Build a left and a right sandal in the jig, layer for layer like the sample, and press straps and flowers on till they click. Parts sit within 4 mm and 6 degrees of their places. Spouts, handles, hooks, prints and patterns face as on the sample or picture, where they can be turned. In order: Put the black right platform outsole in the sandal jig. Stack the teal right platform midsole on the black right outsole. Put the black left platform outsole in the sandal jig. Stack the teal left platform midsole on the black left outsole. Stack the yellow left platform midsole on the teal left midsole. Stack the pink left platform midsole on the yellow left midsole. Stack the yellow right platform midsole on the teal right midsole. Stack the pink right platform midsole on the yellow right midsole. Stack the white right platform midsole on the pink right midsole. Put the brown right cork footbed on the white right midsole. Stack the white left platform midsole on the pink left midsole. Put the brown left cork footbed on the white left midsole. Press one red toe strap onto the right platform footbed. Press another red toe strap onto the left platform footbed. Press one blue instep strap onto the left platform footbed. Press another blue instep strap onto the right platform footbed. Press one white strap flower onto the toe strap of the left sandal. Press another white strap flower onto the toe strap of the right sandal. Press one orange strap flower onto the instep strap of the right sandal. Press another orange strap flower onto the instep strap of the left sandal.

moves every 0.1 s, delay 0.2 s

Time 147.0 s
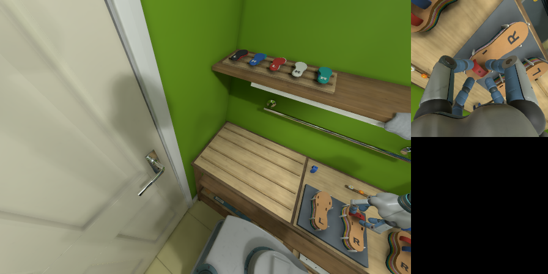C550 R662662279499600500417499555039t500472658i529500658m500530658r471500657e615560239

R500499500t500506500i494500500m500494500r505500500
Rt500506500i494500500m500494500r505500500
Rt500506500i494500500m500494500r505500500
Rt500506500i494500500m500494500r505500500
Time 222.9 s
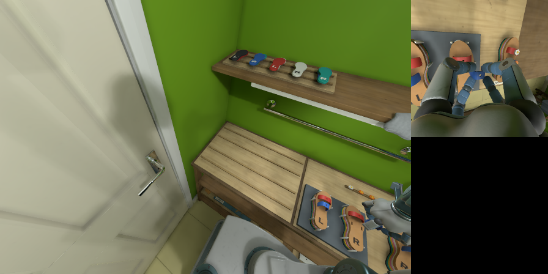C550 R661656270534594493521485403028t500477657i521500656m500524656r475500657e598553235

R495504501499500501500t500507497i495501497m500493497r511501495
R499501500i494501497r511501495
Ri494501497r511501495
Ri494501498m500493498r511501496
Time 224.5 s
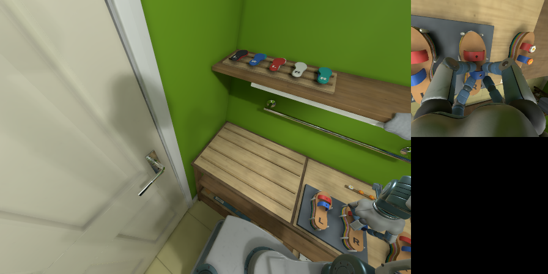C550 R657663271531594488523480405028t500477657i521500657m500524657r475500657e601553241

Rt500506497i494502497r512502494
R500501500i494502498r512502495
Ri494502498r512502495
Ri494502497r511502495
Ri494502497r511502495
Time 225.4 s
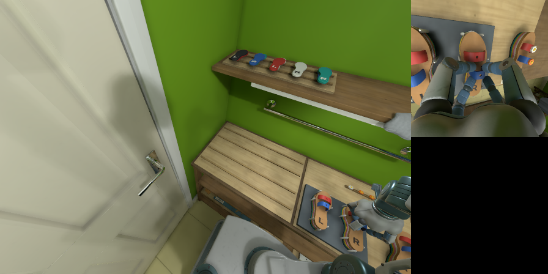C550 R657664271531594488523480405028t500477656i521500656m500524657r475500657e601553241

R500497500t500497500i503500500m500503500r497500500
R500497500t500495500i505500500m500505500r495500500
Rt500493500i509500500m500506500r494500499
R500498500i508500501r496500500
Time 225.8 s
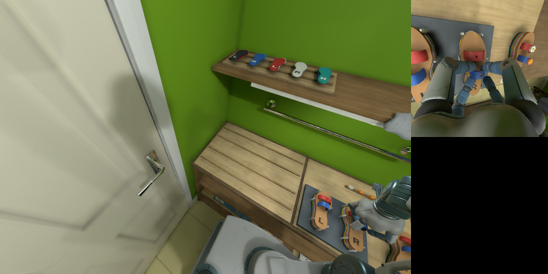C550 R657662271531594488523480405033t500474657i523500656m500526657r473500658e600553241

hold
hold
hold
hold
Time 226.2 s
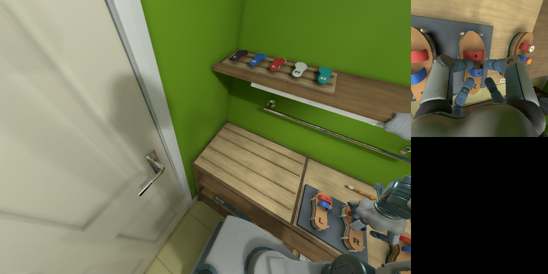C550 R657662271531594488523480405045t500468657i532500657m500531657r468500658e600553240

R500498500
R500496500501500501500t500504500i495500500m500496500r505500500
R500495500502501506500
R501495499504501511500r505500500
R502496498506500514500t500504500i495500500m500496500r505500500e510503489
R502496498506500514500i495500500m500496500r505500500e513503490
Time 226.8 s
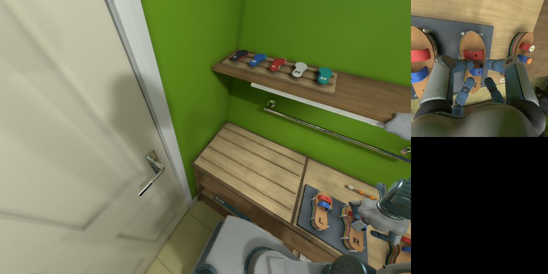C550 R657660271526596490524484404038t500471657i528500657m500528657r472500658e601553238

R502496498506500514500t500504500m500496500r505500500
R502498499505500514500t500504500i495500500m500496500r505500500
R502500499503500509500i495500500m500496500r505500500
R501500499t500504500i495500500m500496500r505500500
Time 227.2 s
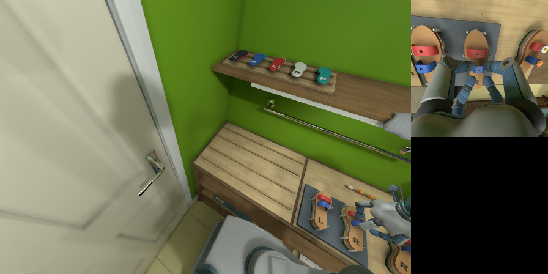C550 R657659270505600498526497403030t500475657i523500657m500524657r477500658e607555235

Rt500504500i495500500m500496500r505500500
Ri495500500m500496500r505500500
Rt500504500i495500500m500496500r505500500
Rt500504500i495500500m500496500r505500500
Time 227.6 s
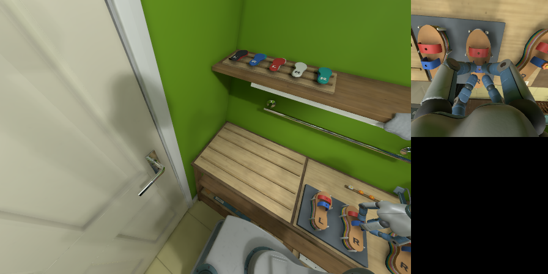C550 R657659270500600500526500403021t500480657i517500657m500520657r483500658e608555235

Rt500504500i495500500m500496500r505500500
Rt500504500i495500500m500496500r506500500
Rt500504500i495500500m500496500r506500500
Rt500504501i495500500m500496501r505500500
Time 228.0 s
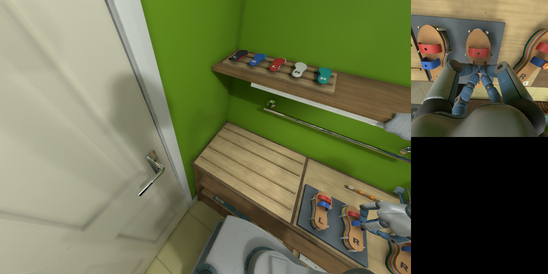C550 R657659270500600500526500403012t500484657i512500658m500515657r488500658e608555235

Rt500505500m500495500
Rt500506499i496500499m500494499
R500501500t500507499m500492499
R500503500t500505498i493500497m500494497r507500497
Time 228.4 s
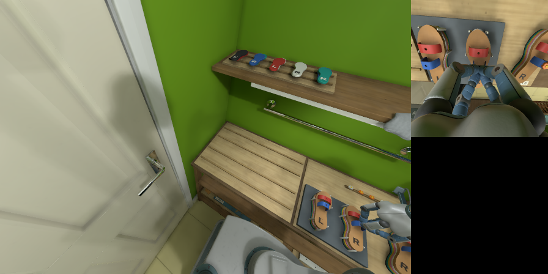C550 R657659270500600500526500403007t500487659i510500659m500513659r491500659e608555235

R500505500t500506497i491500496m500491496r509500496
R500506500t500507496m500491495r509500495
R500508500t500509496i488500494m500488494r511500494
R500510500t500512493i483500490m500483490r517500490
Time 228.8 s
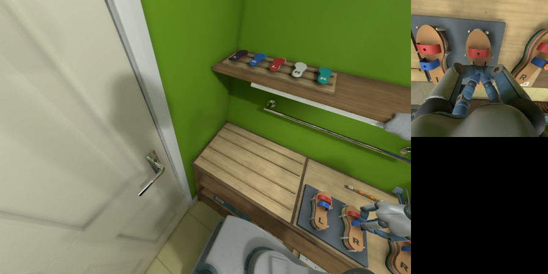C550 R658660270500600500526500403005t500488659i509500659m500512659r491500659e609555236

R500512500t500514493i481500489m500480489r519500489
R499513499
R499513500
hold
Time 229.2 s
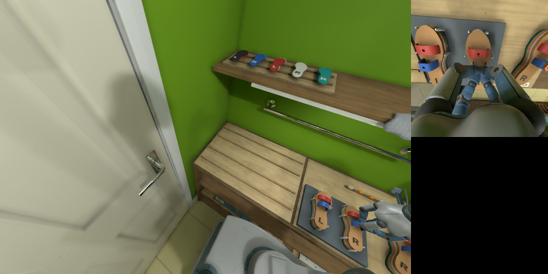C550 R658661271501600500526500403004t500489658i508500658m500512659r492500658e609555236

R500513500500500501500
hold
hold
R499507500t500512494m500482490
R499501499t500505496i492500494m500490494r508500494
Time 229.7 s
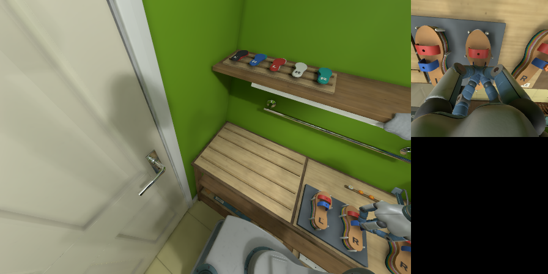C550 R658661271501600501526501403004t500489658i508500658m500512659r492500658e609555236

R499495499t500494498i507500498m500504497r493500498
R500489501t500487499i516500499m500513499r484500499
R505486507500494500500t500488500i516500500r484500500
R510490514500486500500
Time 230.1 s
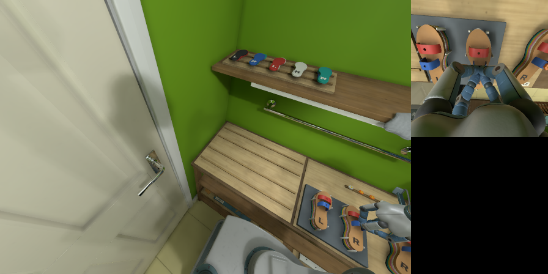C550 R657658270500600500526500403013t500483657i513500657m500515657r487500657e607555235

R517498523501477499500
R522506530502470498500i502500500r498500500
R525511533501467498500
R525513534501466498500
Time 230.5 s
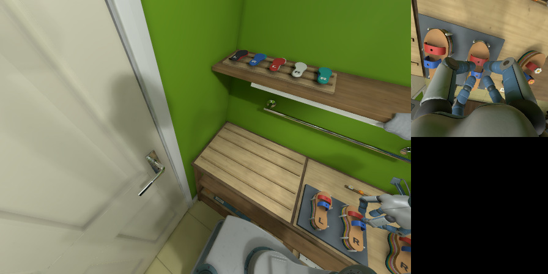C550 R664657279501600502554501416030t500475658i525500658m500524658r475500658e613557241

R525514534501466498500
R524514534502466497500
R525514533502466497500e522522521
R525514533501466497500e521524522
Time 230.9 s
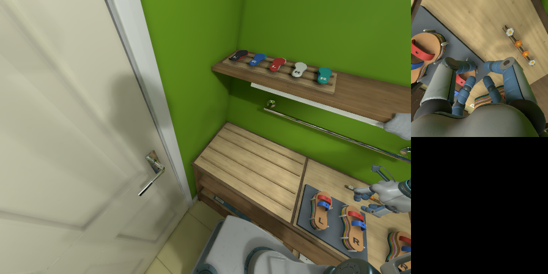C550 R675663294502600504588500453030t500475658i525500658m500525658r475500657e623564252

R524515533501466497500e520524523
R523514532501467496500e518523523
R519511526501474496500e513520518
R513508518500482497500
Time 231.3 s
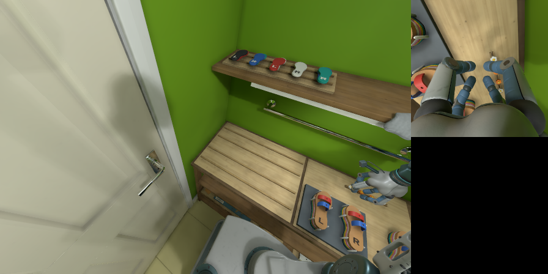C550 R685669308503600506600497502030t500475658i525500658m500525658r475500657e632575262

R506504509500490499500
R503501503501496499500
hold
hold
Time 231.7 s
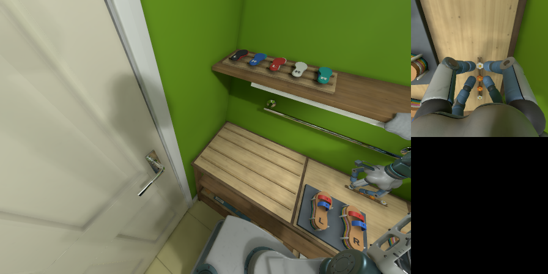C550 R689671313504600507598494520030t500475658i525500658m500525658r475500657e634579266

hold
hold
hold
R500508501499501500500
R500515503
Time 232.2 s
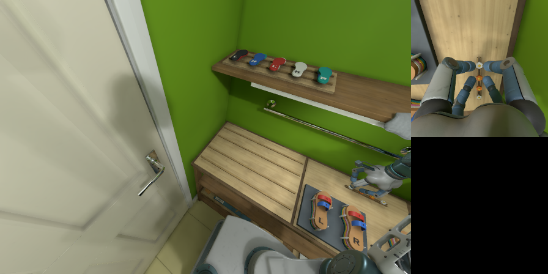C550 R689671313505600508598494519030t500475658i525500658m500525658r475500657e634578266

R500519503
R500519501
R500515499
R500509500
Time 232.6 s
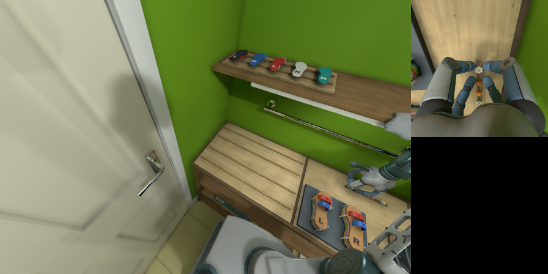C550 R689678314505600507598494519030t500475658i525500658m500525658r475500657e636582268

hold
R500501500
hold
Rt500505500i495500500m500494500r505500500
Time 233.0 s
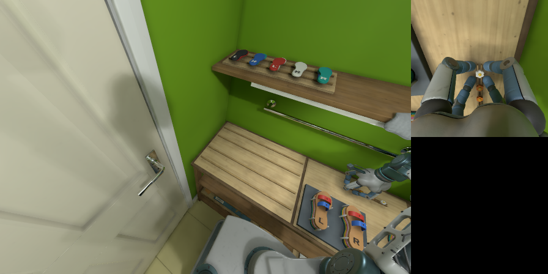C550 R689680314505600507598494519030t500475658i525500658m500525658r475500657e636583269

hold
Rt500505500i495500500r505500500
Rt500505500i495500500m500494500r505500500
Rt500505500i495500500m500494500r505500500
Rt500501500i495500500m500499500r505500500
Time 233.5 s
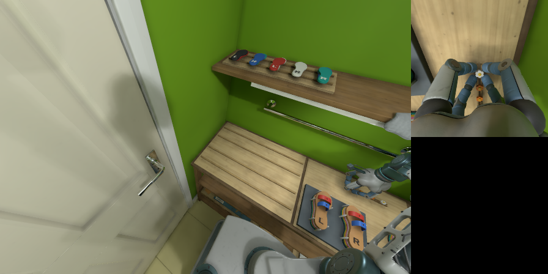C550 R689680314505600507598494519019t500481658i520500658m500519658r480500658e636583269

Rt500502499i498500499m500497498r502500499
Rt500505497i494500496m500492495r506500496
Rt500508496i490500494m500487494r510500494
Rt500509496i488500494m500486494r513500494
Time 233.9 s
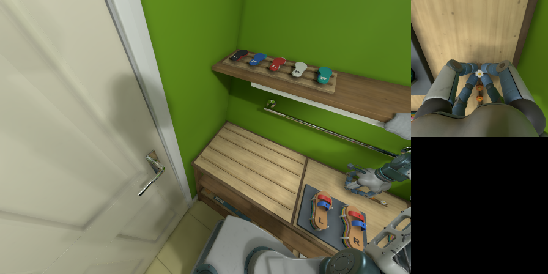C550 R689680314505600507598494519017t500482658i518500658m500518658r482500658e636583269

Rm500487494r511500495
hold
hold
hold
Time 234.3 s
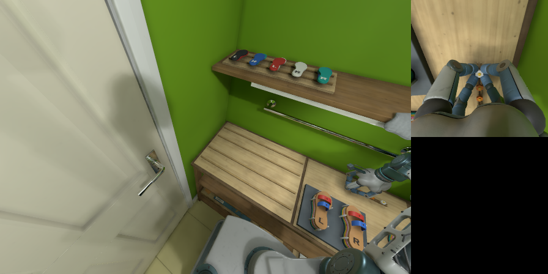C550 R689680314505600507598494519014t500483657i516500657m500517658r483500657e636583269

R496488498500502500500
R489476496500503500500
R473472490500507500500
R459475485500512501500
R451479482500514501500
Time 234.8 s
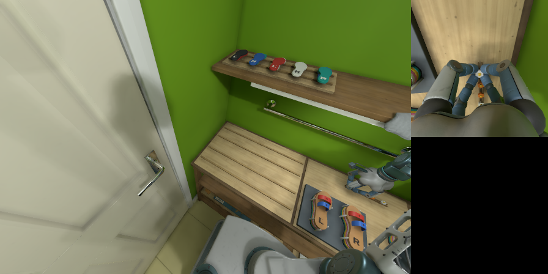C550 R685674313505600507599494515014t500484657i516500657m500516658r483500657e631575265

R448482482499515501500
R447484482499515501500
R447484482500515501500
R447484481500515501500e467481470
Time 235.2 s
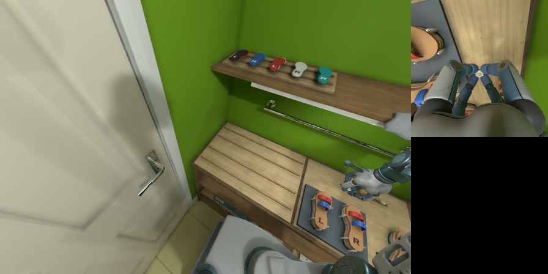C550 R665665305506600506600494494014t500484657i516500657m500516658r483500657e616562255

R449485482499514501500
R459488485499512501500
R470492490500509501500
R483496494500505501500
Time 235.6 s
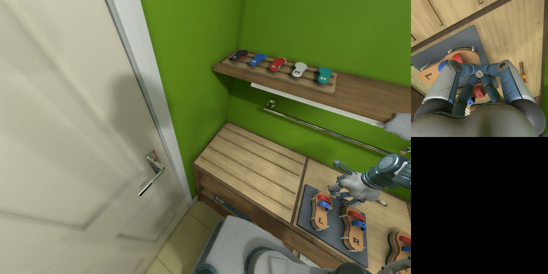C550 R643659297507600504596494474014t500484657i516500657m500516658r483500657e603555243

R494498498
hold
R500500501
hold
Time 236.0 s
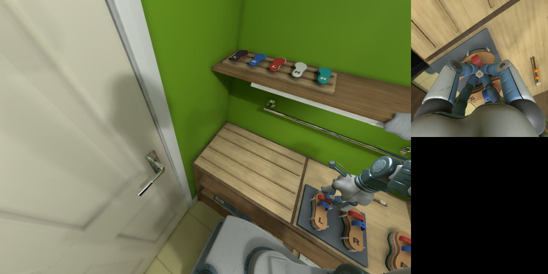C550 R637657295507600504594494468014t500484657i516500657m500516658r483500657e601554240

hold
hold
R500505501
R500510501
R501512501
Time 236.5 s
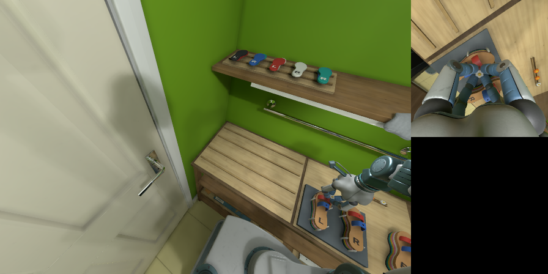C550 R637657295507600504594495468014t500484657i516500657m500516658r483500657e601554241

R501510501
R500508500
R500505500
hold
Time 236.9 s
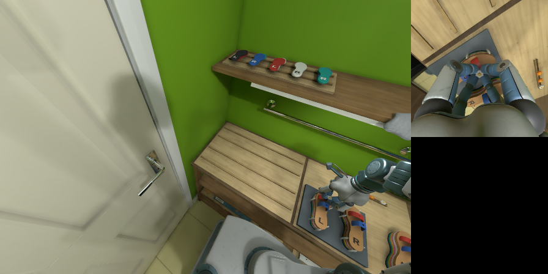C550 R637662296507600504594495468014t500484657i516500657m500516658r483500657e602555244

R499502500
hold
hold
hold
R500500500
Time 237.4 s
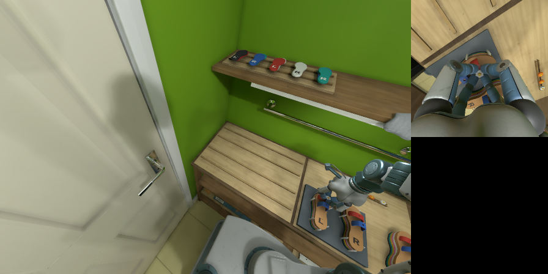C550 R637663296507600504595495468014t500484657i517500657m500516658r483500657e602555244

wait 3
Rt500505498i494500497m500492496r507500497
Rt500501500i499500500m500499500r501500500
R500501499t500498500i502500500m500502500r498500500
Rt500496500i504500500m500504500r496500500
Rt500494500i505500500m500506500r494500500
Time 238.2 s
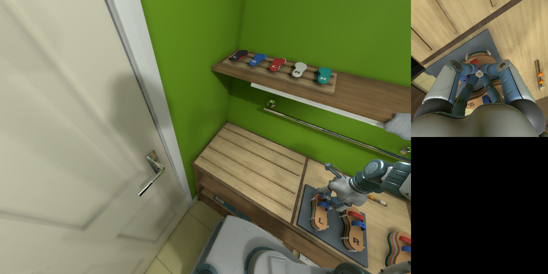C550 R637663296507600504595495468016t500482658i518500657m500518658r483500657e603555244

Rt500495500i505500500m500506500r492500501
Rm500504500r490500502
Ri501500500m500501500r489500503
R499500499r489500503
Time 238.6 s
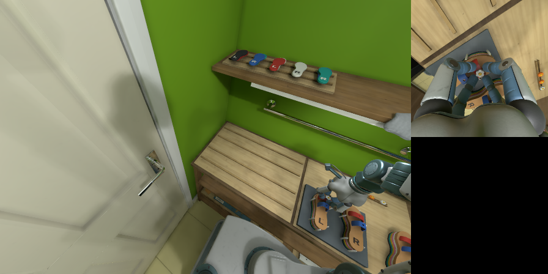C550 R637663296507600504595495468028t500477658i523500657m500524658r482500655e603555244

R499498499r488500503
R499497499r488500504
R499497499r488500504
Rr489500504
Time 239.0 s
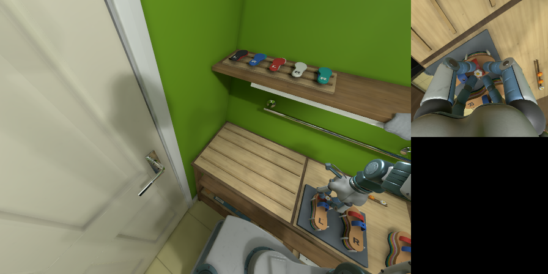C550 R637662296507600504595495468028t500476657i523500657m500524658r478500656e602555243

Rr489500504
hold
hold
Rr489500504
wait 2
Rt500505500i495500500m500494500r505500502
Rr509500501
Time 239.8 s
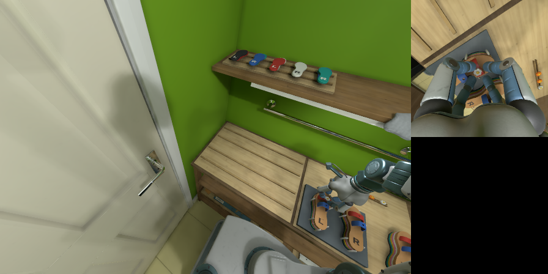C550 R637662296507600504595495468028t500476658i523500657m500523658r476500657e602555243

Rt500505500i495500500m500494500r505500500
Rt500505500i495500500m500494499r505500499
Rt500505500i495500500
R500499500t500502499i497500499m500495498r506500498
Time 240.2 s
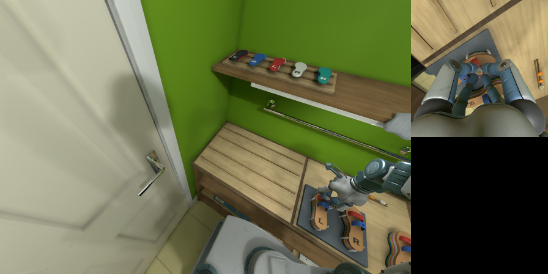C550 R637662296507600504595495468016t500482658i518500657m500517658r483500658e602555243

Rt500504497i493500496m500492496r510500495
Rt500502498i497500497m500495497r507500497
R500500500499499500500t500503499i496500498m500496498r505500498
R500500500499494500500i497500499m500496499r505500499
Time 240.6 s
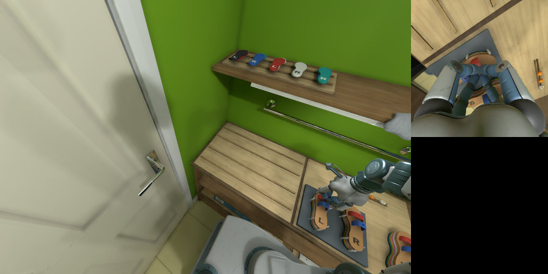C550 R637662296507600504595495468006t500486656i513500655m500511655r489500656e602555243

R500500501500492500500t500499502i501500502m500503502r497500502
R500500500500495500500t500499500i500500501m500499500r502500499
Rt500499501i501500502m500502501r497500501
Rt500502499i498500499m500497499r503500499
